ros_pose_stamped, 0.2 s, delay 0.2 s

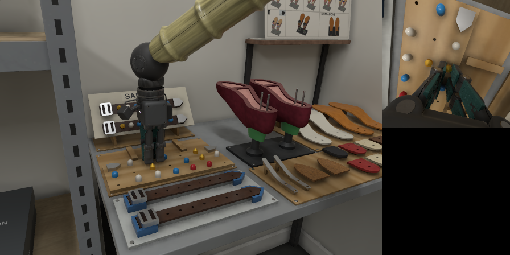R 893 16 19, -1 0 -100, 100 -4 -1, 12. Camera 291 218 325, 83 -43 -35, -45 -89 2
pose: {position: {x: 0.8928, y: 0.0155, z: 0.0187}, orientation: {x: -0.721, y: -0.693, z: 0.001, w: 0.003}}
gripper: {position: 0.0123}

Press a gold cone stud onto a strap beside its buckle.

pose: {position: {x: 0.8706, y: 0.0187, z: 0.0424}, orientation: {x: -0.721, y: -0.693, z: 0.002, w: 0.003}}
gripper: {position: 0.0000}
